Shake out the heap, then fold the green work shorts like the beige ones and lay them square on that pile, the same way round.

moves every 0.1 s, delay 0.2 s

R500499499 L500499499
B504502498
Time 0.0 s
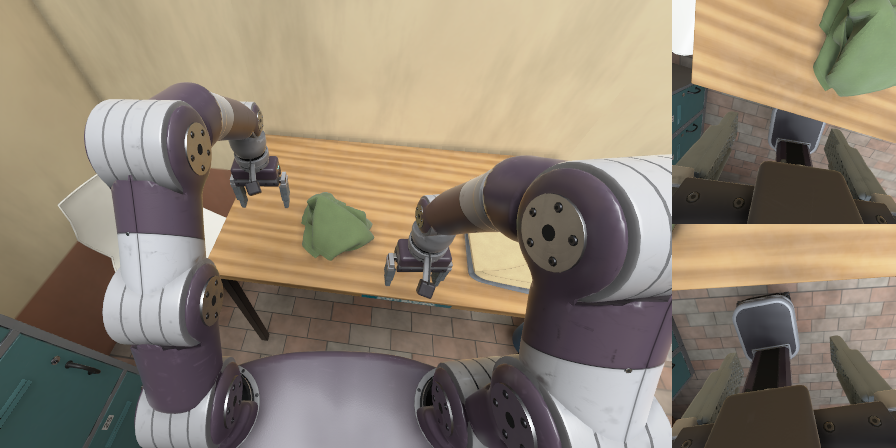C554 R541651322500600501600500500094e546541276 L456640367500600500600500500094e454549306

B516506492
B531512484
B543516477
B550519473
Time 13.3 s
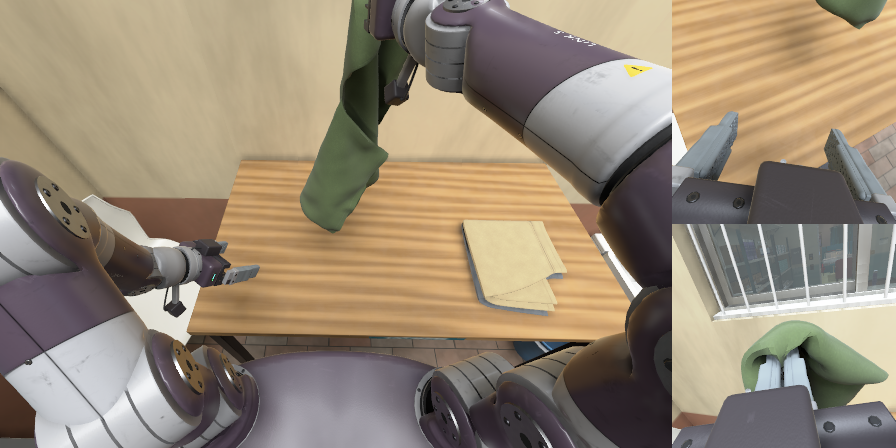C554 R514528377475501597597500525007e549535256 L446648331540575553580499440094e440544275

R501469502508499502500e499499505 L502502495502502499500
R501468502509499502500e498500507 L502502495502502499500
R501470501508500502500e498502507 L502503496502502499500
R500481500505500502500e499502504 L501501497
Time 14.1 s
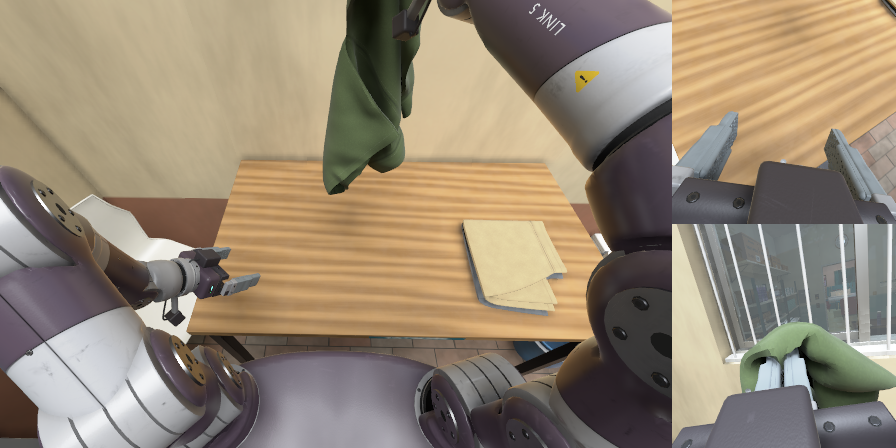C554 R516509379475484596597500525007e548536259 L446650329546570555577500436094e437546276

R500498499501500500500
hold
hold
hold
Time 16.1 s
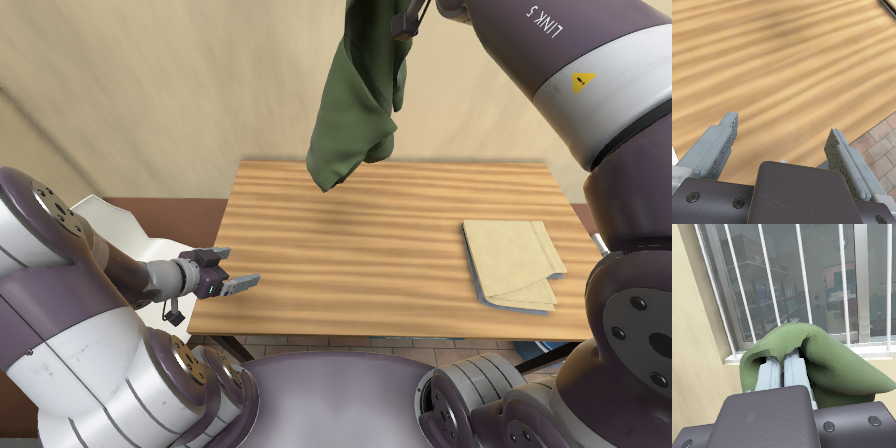C554 R516509379475483595597500525007e548536260 L446650329545571554577500436094e438546276

hold
hold
hold
hold
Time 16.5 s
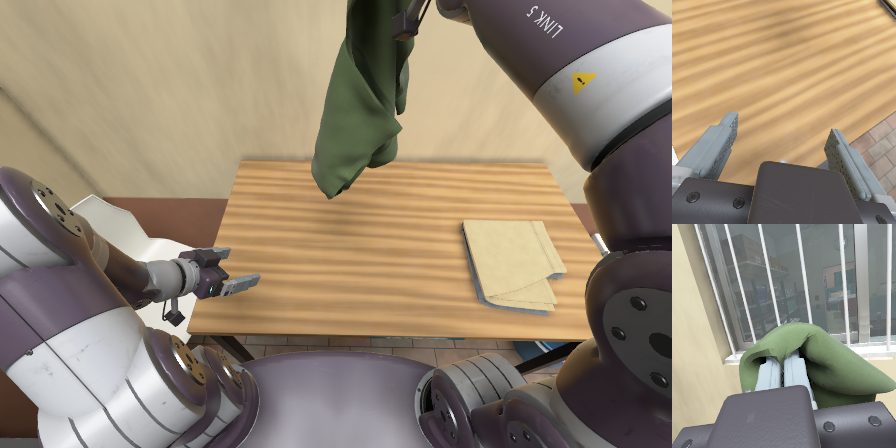C554 R516509379475483595597500525007e548536260 L446650329545571554577500436094e438546276

hold
hold
hold
hold
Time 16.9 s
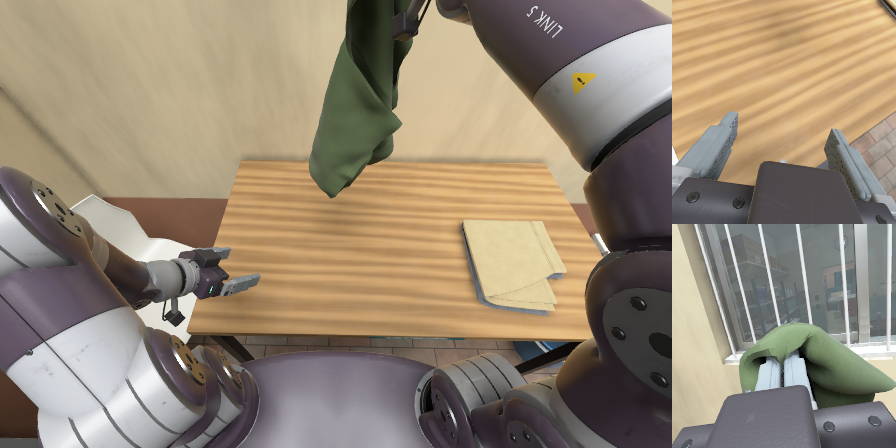C554 R516509379475483595597500525007e548536260 L446650329545571554577500436094e438546276

hold
hold
hold
hold
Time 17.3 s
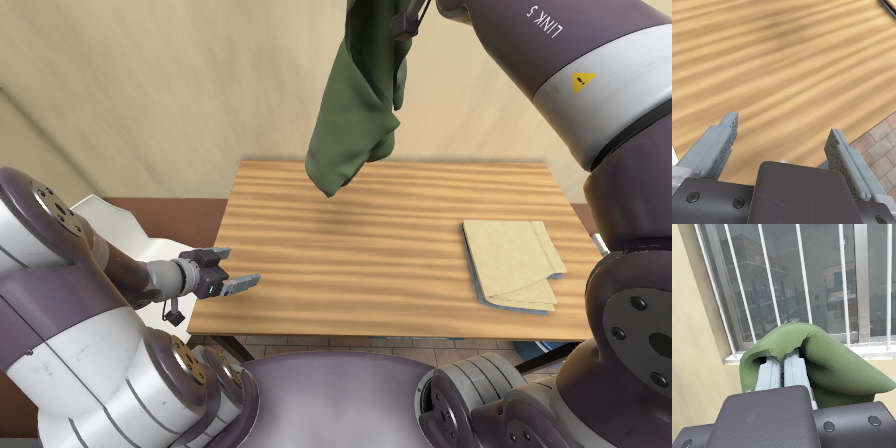C554 R516509379475483595597500525007e548536260 L446650329545571554577500436094e438546276

hold
hold
hold
hold
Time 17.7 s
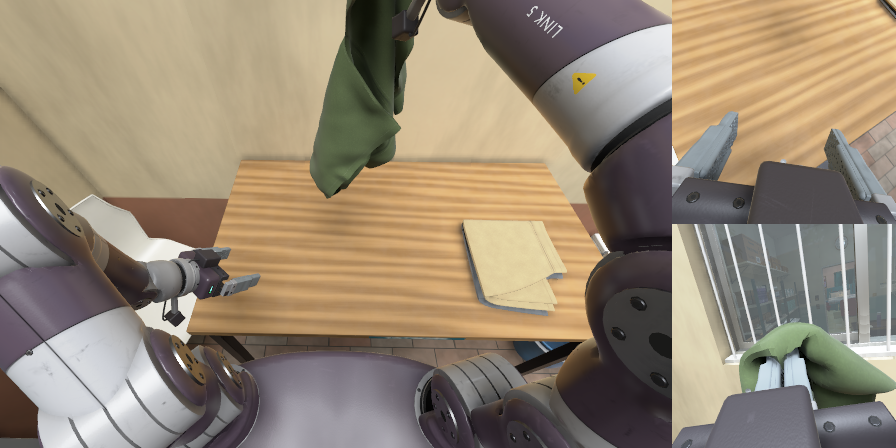C554 R516509379475483595597500525007e548536260 L446650329545571554577500436094e438546276

hold
hold
hold
hold
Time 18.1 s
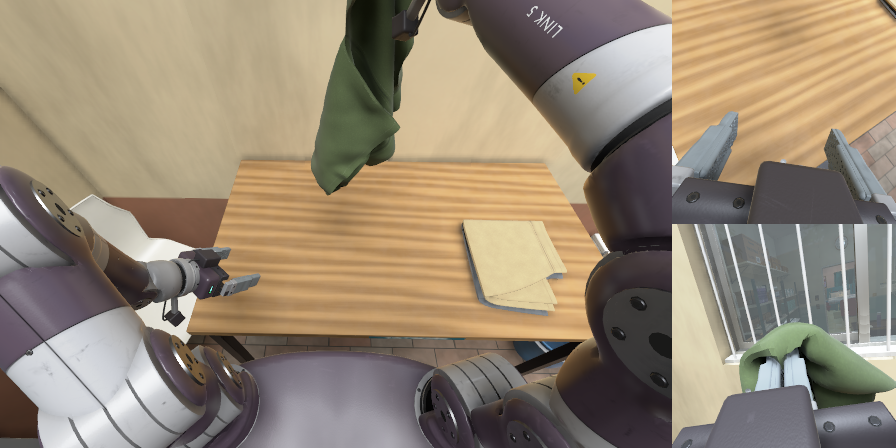C554 R516509379475483595597500525007e548536260 L446650329545571554577500436094e438546276

hold
hold
hold
hold
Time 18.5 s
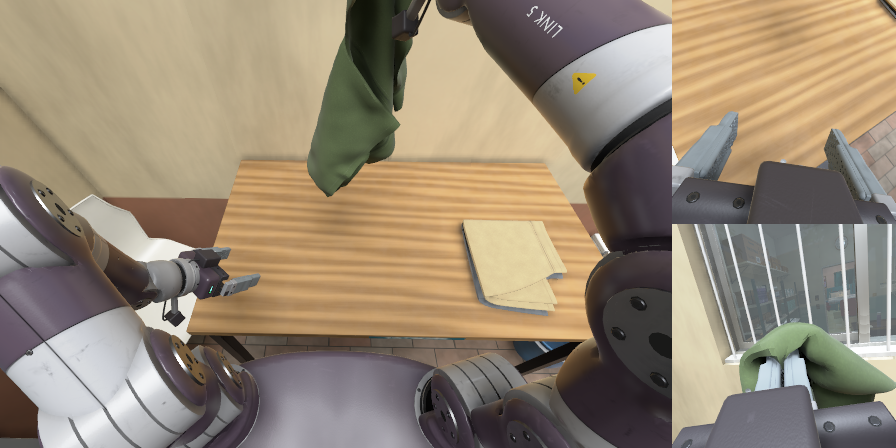C554 R516509379475483595597500525007e548536260 L446650329545571554577500436094e438546276

hold
hold
hold
hold
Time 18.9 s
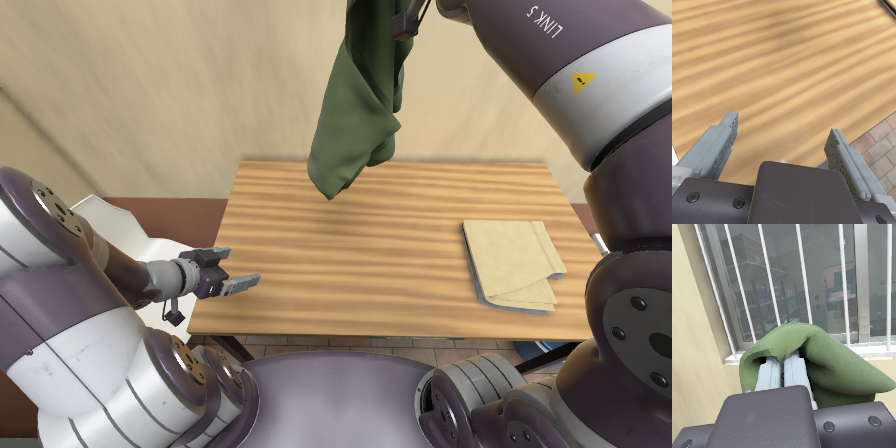C554 R516509379475483595597500525007e548536260 L446650329545571554577500436094e438546276

hold
hold
hold
hold
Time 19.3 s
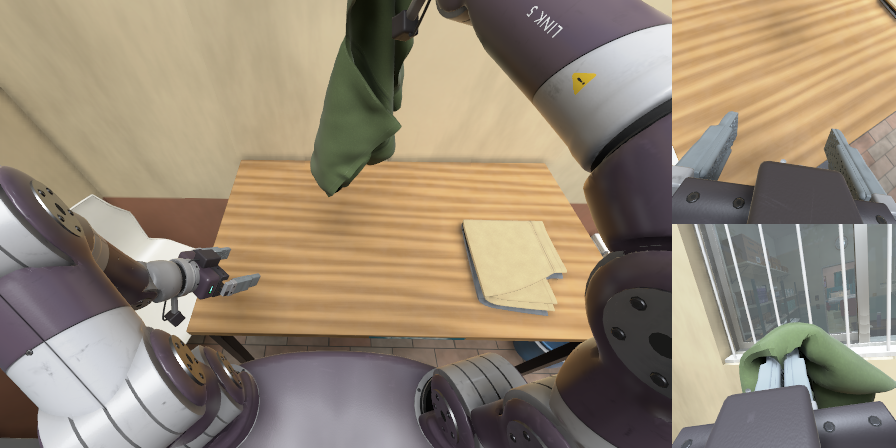C554 R516509379475483595597500525007e548536260 L446650329545571554577500436094e438546276

hold
hold
hold
hold
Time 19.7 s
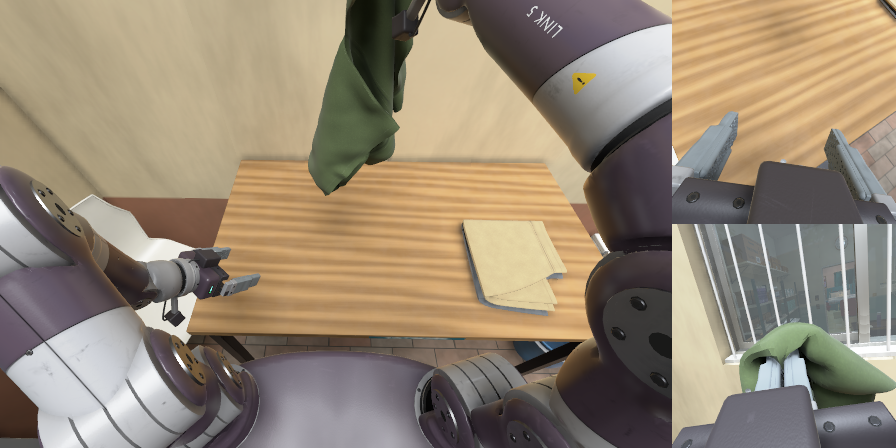C554 R516509379475483595597500525007e548536260 L446650329545571554577500436094e438546276

hold
hold
hold
hold
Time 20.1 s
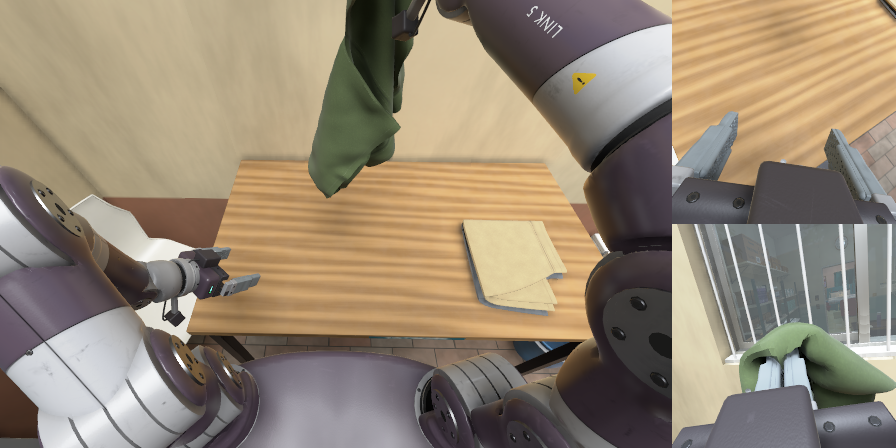C554 R516509379475483595597500525007e548536260 L446650329545571554577500436094e438546276

hold
hold
hold
hold
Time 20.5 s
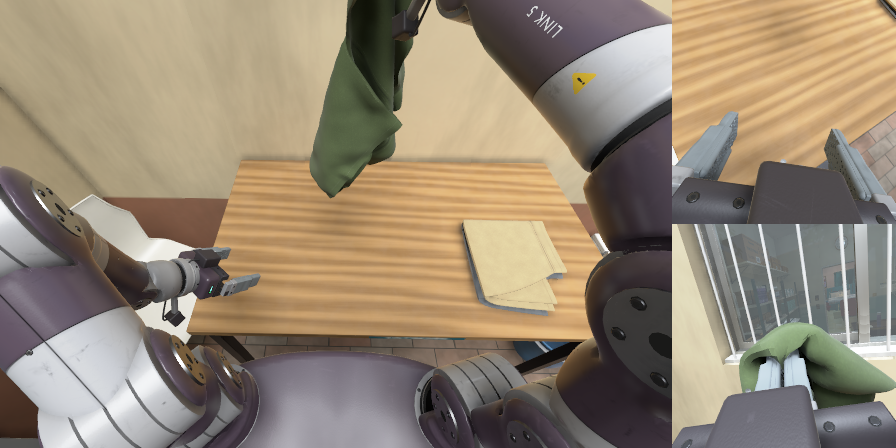C554 R516509379475483595597500525007e548536260 L446650329545571554577500436094e438546276

hold
hold
hold
hold
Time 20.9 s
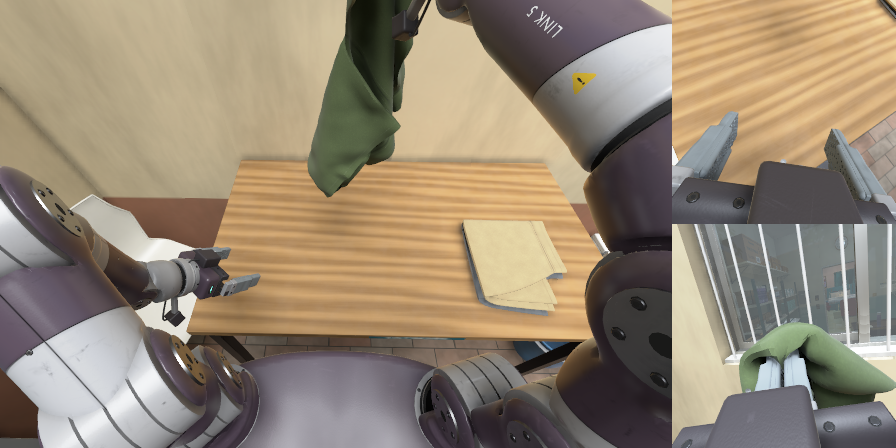C554 R516509379475483595597500525007e548536260 L446650329545571554577500436094e438546276

hold
hold
hold
hold
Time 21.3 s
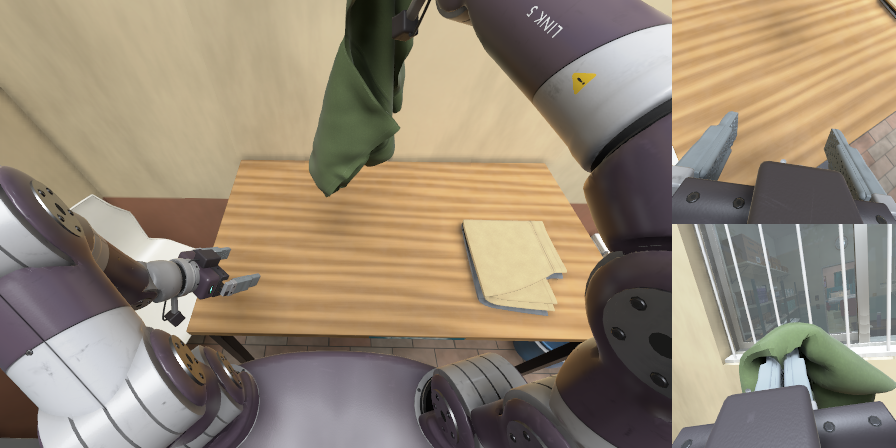C554 R516509379475483595597500525007e548536260 L446650329545571554577500436094e438546276

hold
hold
hold
hold
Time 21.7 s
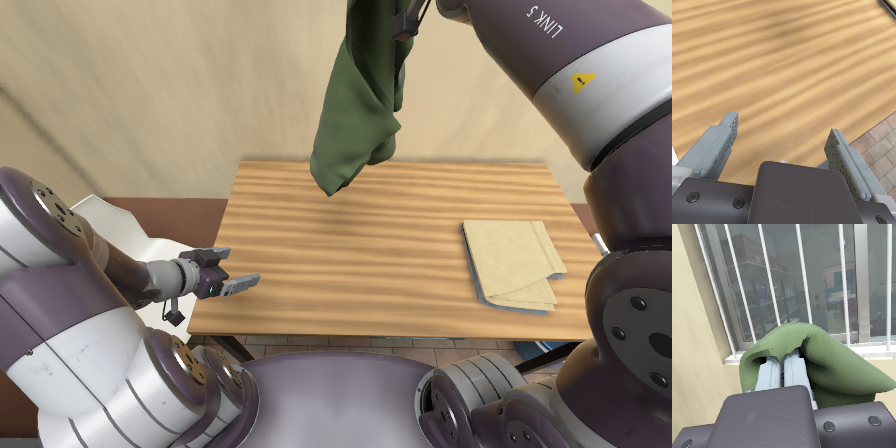C554 R516509379475483595597500525007e548536260 L446650329545571554577500436094e438546276

hold
hold
hold
R501498498
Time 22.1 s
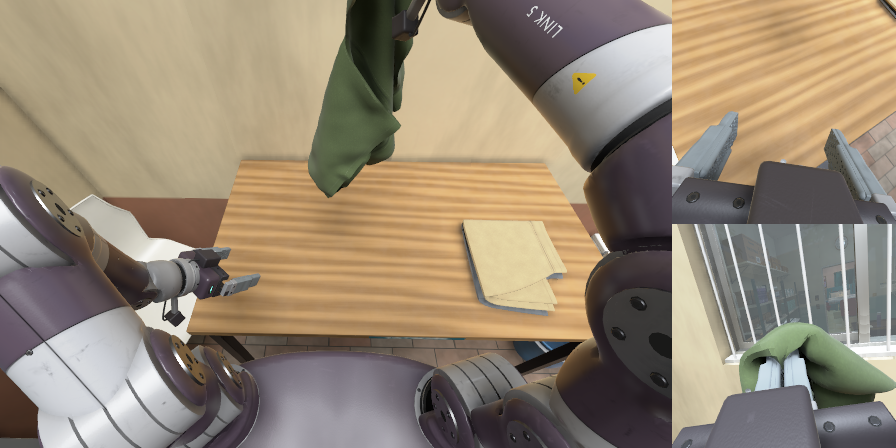C554 R516509379475483595597500525007e548536260 L446650329545571554577500436094e438546276

R503495498502501501500
R506491498504502502500
R511487499506504502500
R515485500506506502500
R518486500505508503500
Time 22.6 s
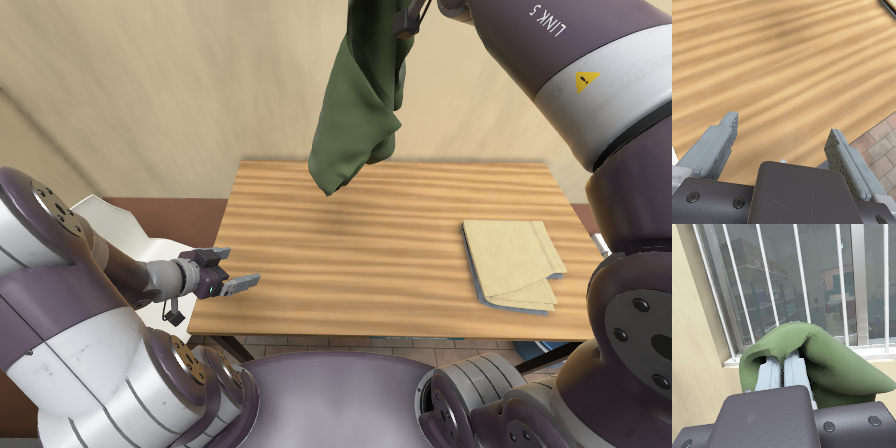C554 R517507379477480595597501523007e548536259 L446650329545571554577500436094e438546276

R520490500503510503500
R520497501500510502500
R519502502497509501500
R516508502494508500500
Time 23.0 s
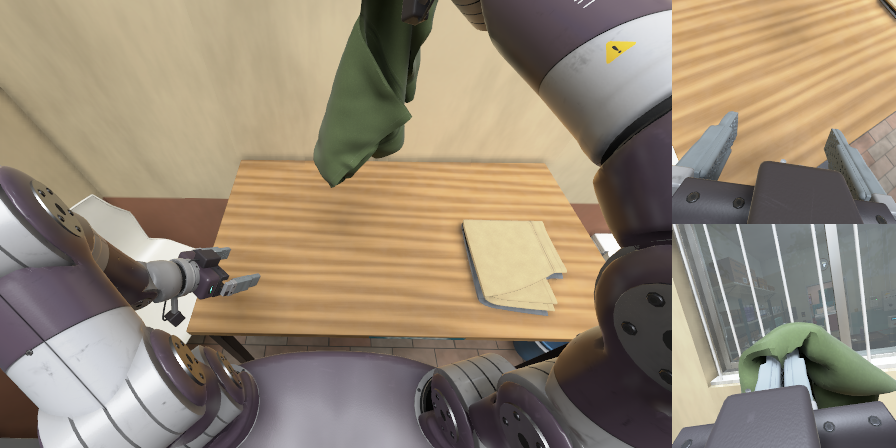C554 R525502380489474596599503512007e548534259 L446650329545571554577500436094e438546276

R513511502492507500500
R509514502491505500500
R505515502491503500500
R502516501491501499500
